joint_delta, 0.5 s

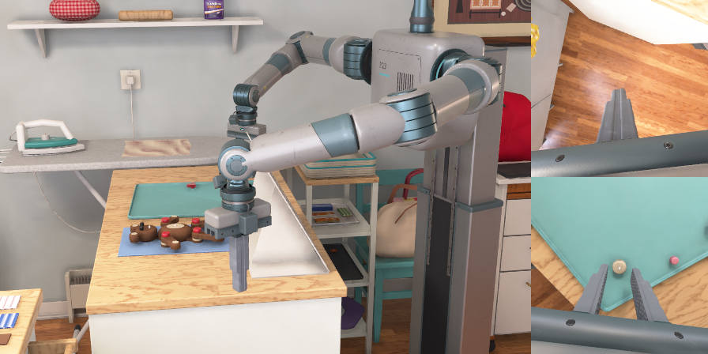R joints 89 101 -114 128 -106 70 4, 311 -535 61, 0 0 -100, 44 -90 0, 38. L joints 90 33 -105 61 -83 77 -54, 755 329 111, 0 0 -100, -99 -15 0, 0. Torso joints 799. Base. Camera 1329 1539 736, -44 -85 -29, -89 47 -1

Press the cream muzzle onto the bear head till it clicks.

R496503497500496493504500 L500500500501500500501500 B500500500
